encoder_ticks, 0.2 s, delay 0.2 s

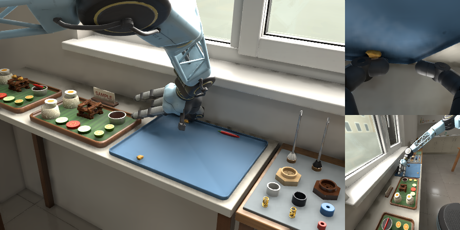R joints 63 79 52 86 -22 23 -143, 838 -250 825, 50 44 -74, -48 86 19, 37, tips 0 -32 158, 30 125 157, 0 29 160, -30 125 157. Torso joints 584. Camera -68 -688 1336, 80 39 -45, 45 -89 2
2760,2951,2642,3021,1792,2315,416,37,0,-32,158,30,125,157,0,29,160,-30,125,157,584

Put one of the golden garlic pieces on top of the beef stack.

2787,2943,2636,3050,1805,2309,392,38,0,-32,158,30,124,157,0,29,160,-30,125,157,585
